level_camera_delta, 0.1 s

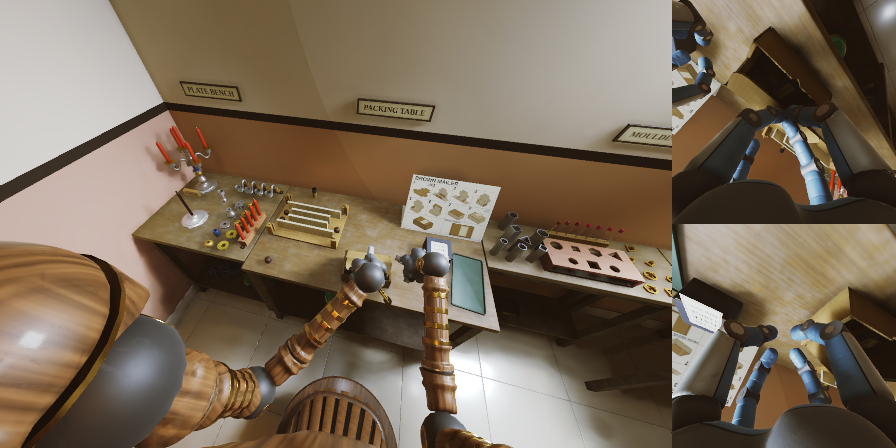R 317 842 504, 6 86 51, -90 -17 39, 33, tips 0 -26 179, 27 0 179, 0 27 179, -27 0 179. L 124 797 453, 12 83 55, -17 56 -81, 70, tips 0 17 179, 10 -1 179, 0 -72 179, -9 1 178. Base. Camera 1755, 0 75 66, 100 0 0

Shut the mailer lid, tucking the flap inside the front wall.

R504500525484491497501t500500500i500500501m500501501r500500500 L500501500500500500499t500499499i498501498m500500500r498499501 B500500500
